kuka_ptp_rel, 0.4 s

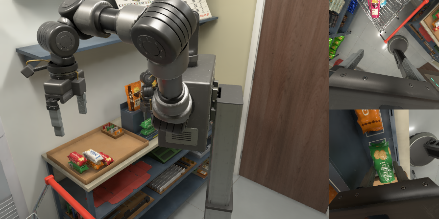R joints 71 74 -106 108 -59 -15 58, 351 -497 955, -1 0 -100, -89 46 0, 49. L joints 11 142 14 118 -81 57 125, 296 447 1474, 0 0 -100, 0 -100 0, 110. Torso joints 929. Base. Camera -71 1017 1822, 19 -87 -45, -98 -21 0

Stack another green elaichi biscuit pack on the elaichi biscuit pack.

R: PTP_REL {A1 -1.16, A2 -0.68, A3 -0.21, A4 -2.31, A5 1.66, A6 0.43, A7 -1.65}
R: GRIP(24.6)
L: PTP_REL {A1 -0.04, A2 0.05, A3 0.09, A4 0.02, A5 0.04, A6 0.04, A7 0.10}
